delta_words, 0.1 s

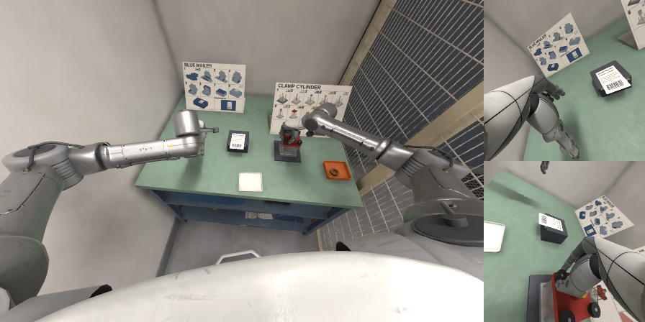R 229 617 569, 0 100 -1, -79 1 61, 9, tips 16 33 135, 16 69 135, 7 47 78, -11 44 69. L -173 547 493, 0 100 0, 16 0 -99, 104, tips 9 10 133, 25 -112 135, 6 -113 135, -11 -113 131. Base. Camera 755, 0 82 58, 100 0 0

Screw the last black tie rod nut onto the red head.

R left 1 up 2 near 1 cw 22 close 9t502519494i503483494m500500498r500500497 L right 1 up 1 near 1 tipaway 0 B500500500
